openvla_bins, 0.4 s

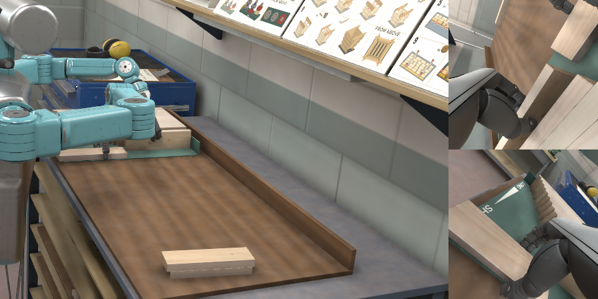R -363 3 2044, -10 95 30, -41 -31 86, 68, tips 15 5 124, 21 88 126, 4 88 125. L -221 -42 2142, 25 86 44, -42 -31 85, 12, tips 15 -30 124, 21 -57 125, 4 -57 125. Base. Camera 696, 10 -95 -31

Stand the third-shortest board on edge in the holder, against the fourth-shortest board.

128 129 128 128 128 128 176 128 130 128 128 126 128 128 126 128 130 128 129 128 128 128 0 129 128 128 128 128 128 128 128 128 128 128 128
